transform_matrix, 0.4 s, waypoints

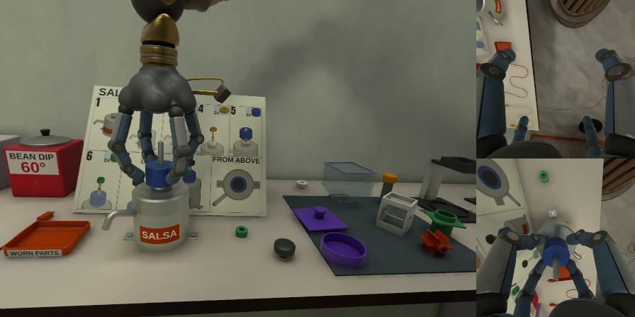R 548 125 909, 0 0 -100, -22 98 0, 64, tips 0 -42 179, 42 0 179, 0 42 179, -42 0 179. L 338 480 1086, 8 -3 -100, -91 -40 -6, 195, tips 0 110 179, 110 0 179, 0 -110 179, -110 0 179. Base. Camera 103 217 1062, 83 -48 -28, -48 -87 7
right matrix: -0.975 -0.220 0.000 0.548 -0.220 0.975 0.001 0.125 -0.001 0.001 -1.000 0.909; gripper: 0.064; thumb: 0.000 -0.042 0.179; index: 0.042 0.000 0.179; middle: 0.000 0.042 0.179; ring: -0.042 0.000 0.179
left matrix: 0.398 -0.914 0.078 0.338 -0.915 -0.401 -0.034 0.480 0.062 -0.058 -0.996 1.086; gripper: 0.195; thumb: 0.000 0.110 0.179; index: 0.110 0.000 0.179; middle: 0.000 -0.110 0.179; ring: -0.110 0.000 0.179
base: 0.000 0.000 0.000

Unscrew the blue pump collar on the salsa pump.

right matrix: -0.853 0.521 -0.001 0.548 0.521 0.853 -0.002 0.125 0.000 -0.002 -1.000 0.908; middle: 0.000 0.041 0.179; ring: -0.041 0.000 0.179
left matrix: 0.398 -0.914 0.078 0.338 -0.915 -0.401 -0.034 0.480 0.063 -0.058 -0.996 1.086
